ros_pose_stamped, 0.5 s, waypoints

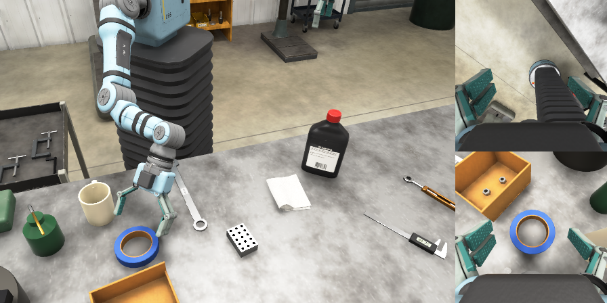R 379 -649 84, -2 -67 -74, -100 1 2, 120. L 553 212 336, 0 0 -100, 0 -100 0, 120. Camera 791 -1044 786, -32 69 -65, 90 44 3
right_pose: {position: {x: 0.3789, y: -0.6488, z: 0.0838}, orientation: {x: 0.661, y: -0.660, z: 0.246, w: 0.259}}
right_gripper: {position: 0.1200}
left_pose: {position: {x: 0.5534, y: 0.2117, z: 0.3356}, orientation: {x: -1.000, y: 0.000, z: 0.001, w: 0.001}}
left_gripper: {position: 0.1200}

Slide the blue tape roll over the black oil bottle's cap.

right_pose: {position: {x: 0.3741, y: -0.6497, z: 0.0693}, orientation: {x: 0.627, y: -0.679, z: 0.259, w: 0.282}}
left_pose: {position: {x: 0.5528, y: 0.2117, z: 0.3356}, orientation: {x: -1.000, y: 0.000, z: 0.001, w: 0.000}}
